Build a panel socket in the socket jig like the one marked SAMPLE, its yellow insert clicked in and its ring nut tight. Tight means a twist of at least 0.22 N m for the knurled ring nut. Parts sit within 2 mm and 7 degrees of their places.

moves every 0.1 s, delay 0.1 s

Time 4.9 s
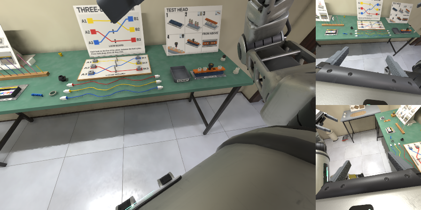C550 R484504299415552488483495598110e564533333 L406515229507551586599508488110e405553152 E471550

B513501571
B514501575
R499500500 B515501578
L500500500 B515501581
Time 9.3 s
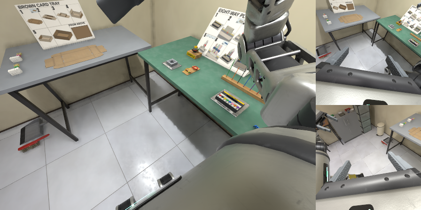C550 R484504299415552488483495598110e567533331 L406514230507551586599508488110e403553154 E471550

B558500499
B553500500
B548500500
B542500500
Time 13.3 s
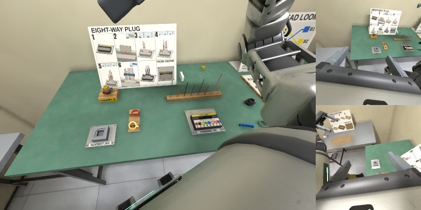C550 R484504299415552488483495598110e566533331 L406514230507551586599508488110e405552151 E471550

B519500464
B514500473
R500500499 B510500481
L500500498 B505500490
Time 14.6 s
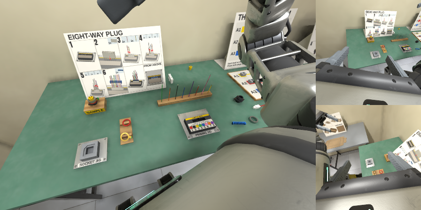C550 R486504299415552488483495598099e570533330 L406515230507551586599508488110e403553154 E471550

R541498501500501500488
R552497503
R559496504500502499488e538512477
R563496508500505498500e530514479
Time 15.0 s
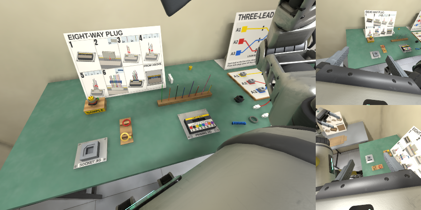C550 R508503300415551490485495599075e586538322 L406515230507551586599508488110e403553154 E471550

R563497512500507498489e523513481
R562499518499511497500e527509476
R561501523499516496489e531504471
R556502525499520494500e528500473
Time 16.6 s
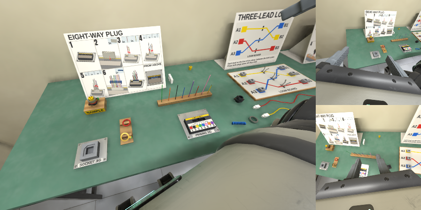C550 R577520334472573562591500541044e616546279 L406515230507551586599508488110e403553154 E471550

R526552515493534499500e504511468
R520558512494531501500
R517562509494529502500
R515563508495528502500
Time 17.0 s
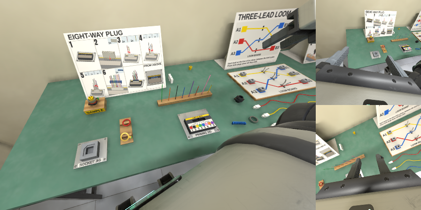C550 R587543341504580560600501492044e617551266 L406514230507551586599508488110e403553154 E471550

R514564508495527502500
R513564507494527503500
R513563507494527503500e498506502
R513561507495525502500
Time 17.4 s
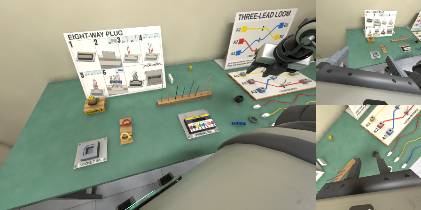C550 R594570344524585547588502452044e617553263 L406514230507551586599508488110e403553154 E471550

R511553507496521502500
R509543505496516502500
R506529504498510501500
R503517503499505501500
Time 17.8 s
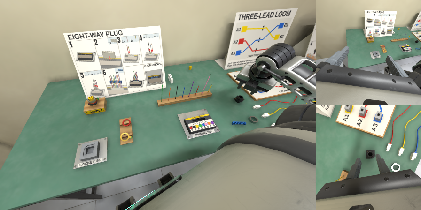C550 R599592347534588534570500429044e616554266 L406514230507551586599508488110e403553154 E471550

R502508502
hold
hold
R499500500500499500500
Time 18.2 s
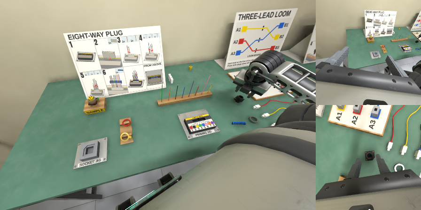C550 R599594347534588533569500428044e616554267 L406514230507551586599508488110e403553154 E471550

R500501501498497501500
R502503501496494503500
R504505502493490506500
R505508502491487508500e497506501
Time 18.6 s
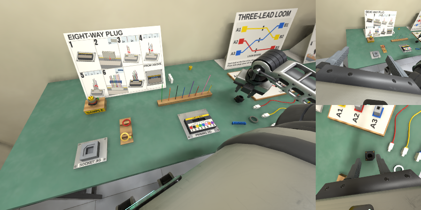C550 R600595348527591530575499434044e616554267 L406514230507551586599508488110e403553154 E471550

R505510503491487507500e496508503
R504511503492489506500
R504513504495493504500
R503514504498497502500
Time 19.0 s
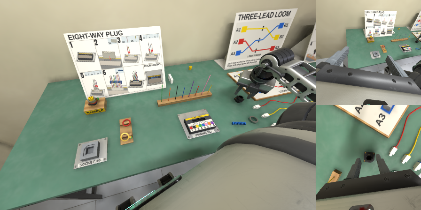C550 R602600349515596522585500447044e615556268 L406515230507551586599508488110e403553154 E471550

R502512503
R501508502
hold
R500501500
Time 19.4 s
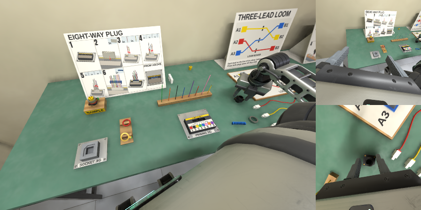C550 R603604350514597522585500447044e615556269 L406515230507551586599508488110e403553154 E471550

hold
hold
R500500500500500500460
R500500500500500500460
R500500500500500500474
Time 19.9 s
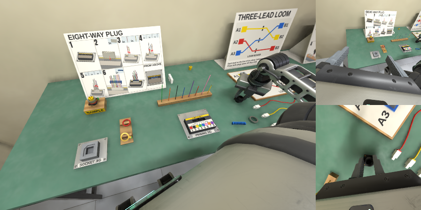C550 R603604350514596522585500447022e615556269 L406515230507551586599508488110e403553154 E471550

hold
R500498500
R499495500500499500500
R495489498500496503500
R487482496500492508500
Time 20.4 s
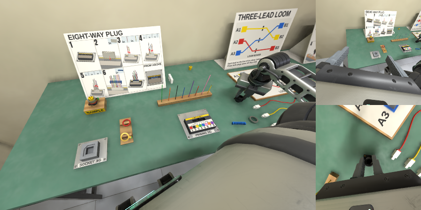C550 R602603350513597523586500448022e615556268 L406515230507551586599508488110e403553154 E471550

R476476493500486515500
R463471489499479522500
R453470485500473526500
R446471481503469527500
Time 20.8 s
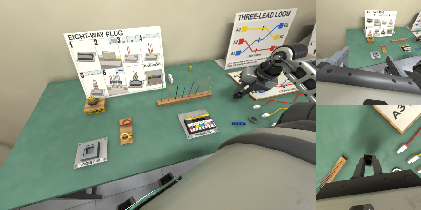C550 R590592346483596522593523471022e614559266 L406515230507551586599508488110e403553154 E471550

R441475479507466524500
R438481478511464521500
R436486477514464517500
R435489476517464514500
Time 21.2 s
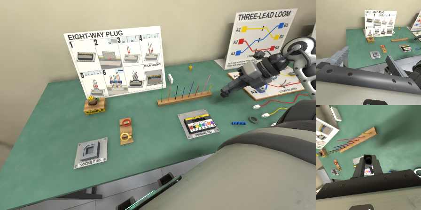C550 R561581336441580512579554529022e610566265 L406515230507551586599508488110e403553154 E471550

R435493475520464512500
R436496474522463509500
R437498474523463507500
R438499475525464505500
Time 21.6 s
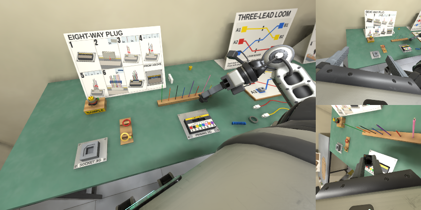C550 R537579326429570500548548574022e606571269 L406515230507551586599508488110e403553154 E471550

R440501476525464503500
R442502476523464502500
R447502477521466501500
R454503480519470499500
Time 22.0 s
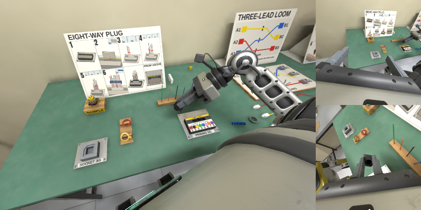C550 R512580316430570486498518598022e603568286 L406515230507551586599508488110e403553154 E471550

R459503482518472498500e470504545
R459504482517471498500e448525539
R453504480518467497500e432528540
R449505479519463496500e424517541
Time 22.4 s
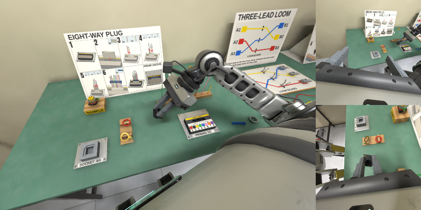C550 R493581308440576476456493589022e583575304 L406514230506551586599508488110e403553154 E471550

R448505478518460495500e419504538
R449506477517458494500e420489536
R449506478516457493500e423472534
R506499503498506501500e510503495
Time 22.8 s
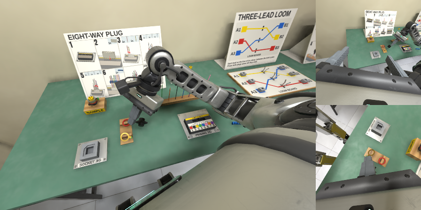C550 R471584298465588468412480543000e548570320 L406515230506551586599508488110e403553154 E471550

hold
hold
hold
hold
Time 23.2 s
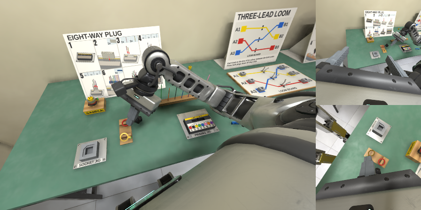C550 R475583300459586469419481555000e558575315 L406515230506551586599508488110e403553153 E471550

R503502504499503499514
R504505509498506498519
R504510515498510496500
R506514522498515494518
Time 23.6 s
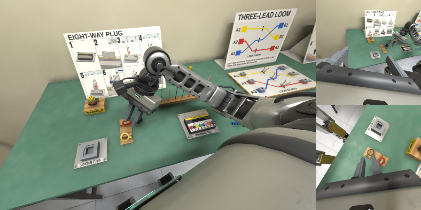C550 R476585302459586470422484560019e560575315 L406515230507551586599508488110e404553154 E471550

R508516527497518492500
R509518529497519492514
R508518528497519492500
R507515524497517493505
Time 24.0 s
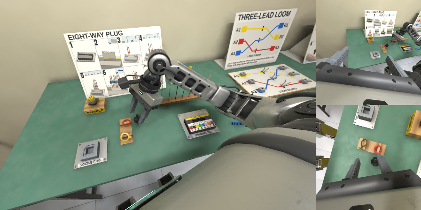C550 R479592314462589477439494579051e564574314 L406515230507551586599508488110e403553154 E471550

R505511517498512495500
R504507511499508497500
R502503506500504498500
hold
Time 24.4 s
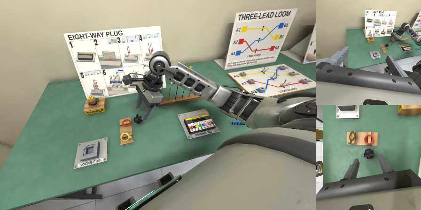C550 R481596321464591480453501588056e565574314 L406515230507551586599508488110e403553154 E471550

hold
hold
R498503498
R496507497501499500500
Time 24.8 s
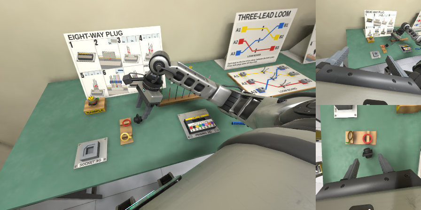C550 R481597321465592481453501588056e565574314 L406515230507551586599508488110e403553154 E471550

R494512496501498500500
R493516495
R493517495500499500500
R494516496
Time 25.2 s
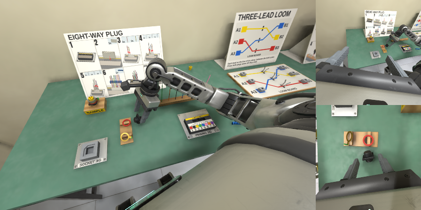C550 R478603319465592481451500587056e563577313 L406515230507551586599508488110e403553154 E471550

R495512498
R497508499
hold
hold
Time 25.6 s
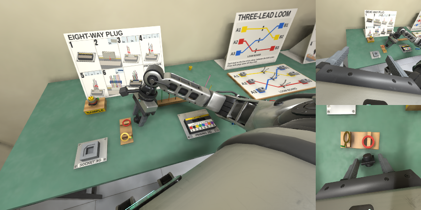C550 R477607318465592481451500587056e563578312 L406515230507551586599508488110e403553154 E471550

hold
R500500500500500500460
R500500500500500500460
R500500500500500500462
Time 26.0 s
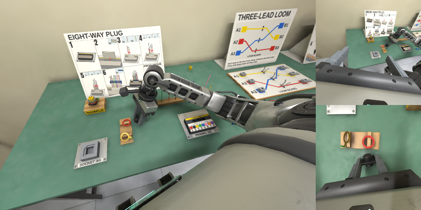C550 R477607318465592481451500587035e563578312 L406515230507551586599508488110e403553154 E471550

hold
R500498500e498503499
R500495500500499500500
R500492499501496498500
R502490499503491496500
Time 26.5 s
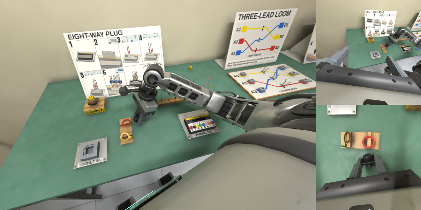C550 R477605318466592480450500587035e561577312 L406514230507551586599508488110e403553154 E471550

R504491498506484493500
R505493498510476490500e484482518
R505495498514469488500e485469526
R506498498517464488500e486460529
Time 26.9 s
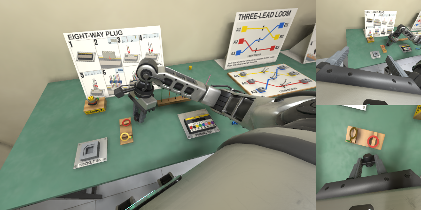C550 R478602317482597484427498569035e555569320 L406515230507551586599508488110e403553154 E471550

R507500499519462489500e487465523
R506500500520462492500e489471516
R504500501521462495500e493479510
R502500501522462498500
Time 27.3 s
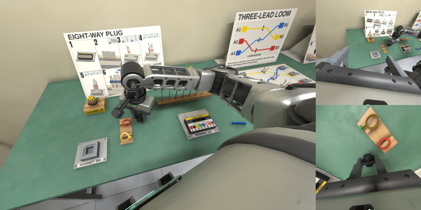C550 R481601317499600509402497518035e551556328 L406515230507551586599508488110e403553154 E471550

R500501500522463501500
R499502500521464503500
R498503499517469504500
R498504498513476505500
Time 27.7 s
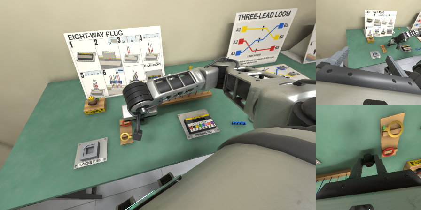C550 R481602317482591538409499458035e555553329 L406515230507551586599508488110e403553154 E471550

R498505498508484504500
R499505499504492502500
R500505500
R500506500501499500500
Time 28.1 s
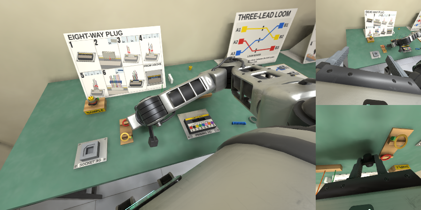C550 R480605316472586542417500445035e559554328 L406515230507551586599508488110e403553154 E471550

R500506500
R500505500500499501500
hold
hold
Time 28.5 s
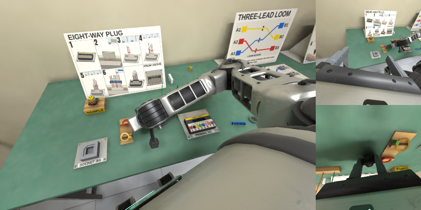C550 R480607316471586542417500444035e559554328 L406515230507551586599508488110e403553154 E471550

hold
R500500500500500500515
hold
hold
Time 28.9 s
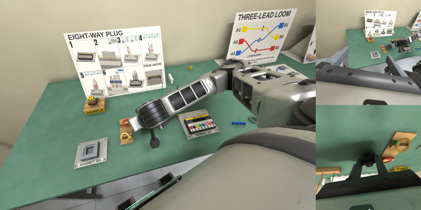C550 R480607316471586542417500444050e560554328 L406515230507551586599508488110e403553154 E471550

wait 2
R501497498
R502493497
R502487496500502500500
R501483497500505499503
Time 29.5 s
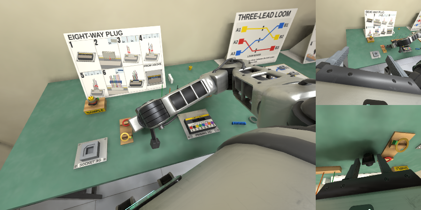C550 R481604315471586542417500445050e559553328 L406515230507551586599508488110e403553154 E471550

R498482502499511499500
R494484509498520499493
R491489514498531499500e462490506
R490493516498539499500e456476509
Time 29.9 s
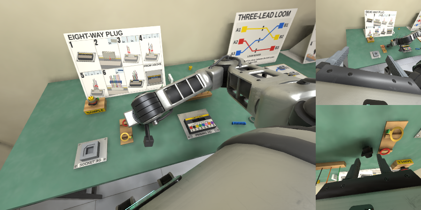C550 R479597317482587546407500464046e548551330 L406515230507551586599508488110e403553154 E471550

R493496514497544500500e458469507
R497498510497547501500e462465504
R499498506497548501500e466464501
R499498504497547501503e472464499
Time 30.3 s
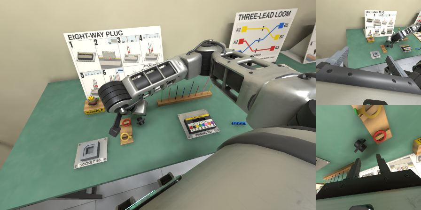C550 R477596323513589544404500530046e532537332 L406515230506551586599508488110e403553154 E471550

R500499502497547502500e480469498
R500499501498548503496e487478498
R500499500498548504500
R499499499499547504500
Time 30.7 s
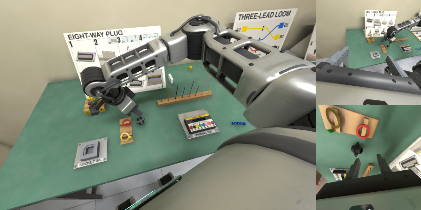C550 R477595324535591522447499585045e525528331 L406514230507551586599508488110e403552154 E471550

R500500498499547503500
R500499498500547503500
R500499498500547503500
R500499498501546504500e517502504
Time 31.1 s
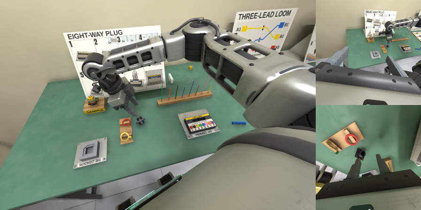C550 R477594323536593495515499599045e528531332 L406514230507551586599508488110e403552154 E471550

R500500498502545503500
R500500498502542503500
R501503497501534502500
R501505498501524501500
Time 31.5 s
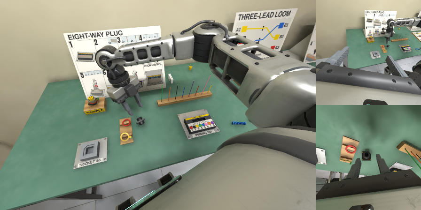C550 R477595322522595477572500570045e537533333 L406515230507551586599508488110e403553154 E471550

R501507498501514501500
R501506498500506501500
R501503499500502500500
R500501500
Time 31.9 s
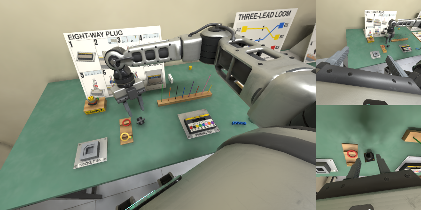C550 R477597321517595474584500555045e539534333 L406514230507551586599508488110e403553154 E471550

hold
hold
R501502499499499500500
R501506498
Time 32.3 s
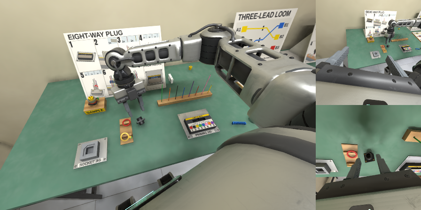C550 R477597321517595474583500555045e539534333 L406514230507551586599508488110e403553154 E471550

R502510498499499499500
R502513497499499499500
R502514496
R502513496
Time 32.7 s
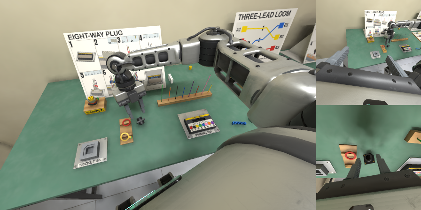C550 R478602320519594473583500556045e539537333 L406514230507551586599508488110e403553154 E471550

R502510497
R502507498
hold
R500501500
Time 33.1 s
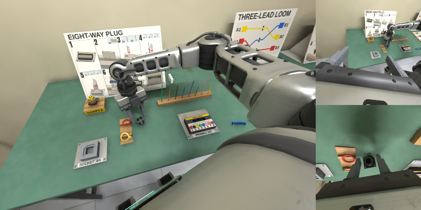C550 R479606319518594473583500556045e539539333 L406514230507551586599508488110e403553154 E471550

hold
hold
R500500500499500500460
R500500500499500500460
R500500500500500500470
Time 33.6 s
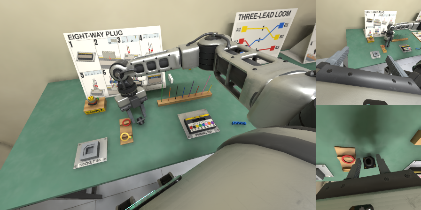C550 R479606319518594472583500556022e539539333 L406514230507551586599508488110e403553154 E471550

hold
R500499500
R500496501
R500492500
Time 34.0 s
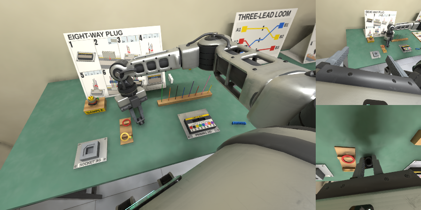C550 R479606319518594473583500556022e539538333 L406514230507551586599508488110e403553154 E471550

R498486499501498501500
R496481497502496502500
R490478493506491505500
R482478487510485510500
